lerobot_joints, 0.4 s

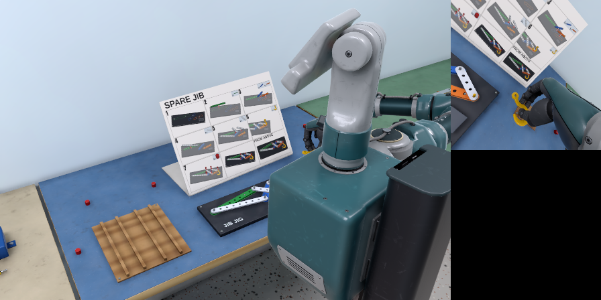R joints 85 101 -97 115 70 -44 25, 430 -439 880, 0 -1 -100, 100 -5 0, 6, tips 15 36 124, 24 57 125, 7 56 125, -10 42 58, -22 41 53. Torso joints 642. Base. Camera -286 535 1615, 65 -54 -53, -65 -76 -2
{"j1.pos": 84.7, "j2.pos": 100.6, "j3.pos": -97.3, "j4.pos": 114.7, "j5.pos": 69.9, "j6.pos": -43.9, "j7.pos": 25.2, "grip.pos": 6, "thumb_x.pos": 15.5, "thumb_y.pos": 35.9, "thumb_z.pos": 123.9, "index_x.pos": 23.6, "index_y.pos": 57.2, "index_z.pos": 124.9, "middle_x.pos": 6.6, "middle_y.pos": 56.3, "middle_z.pos": 125.4, "ring_x.pos": -9.6, "ring_y.pos": 41.8, "ring_z.pos": 57.6, "little_x.pos": -21.8, "little_y.pos": 41.1, "little_z.pos": 52.6, "t1.pos": 642.1, "forward.pos": 0.0, "left.pos": 0.0, "turn_left.pos": 0.0}

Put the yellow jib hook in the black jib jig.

{"j1.pos": 84.2, "j2.pos": 99.4, "j3.pos": -97.8, "j4.pos": 126.0, "j5.pos": 50.1, "j6.pos": -56.6, "j7.pos": 60.4, "grip.pos": 0, "thumb_x.pos": 15.3, "thumb_y.pos": 42.2, "thumb_z.pos": 122.1, "index_x.pos": 22.9, "index_y.pos": 55.6, "index_z.pos": 124.3, "middle_x.pos": 6.3, "middle_y.pos": 51.8, "middle_z.pos": 123.6, "ring_x.pos": -9.7, "ring_y.pos": 41.2, "ring_z.pos": 58.2, "little_x.pos": -21.2, "little_y.pos": 40.3, "little_z.pos": 53.4, "t1.pos": 642.1, "forward.pos": 0.1, "left.pos": -0.1, "turn_left.pos": 0.0}
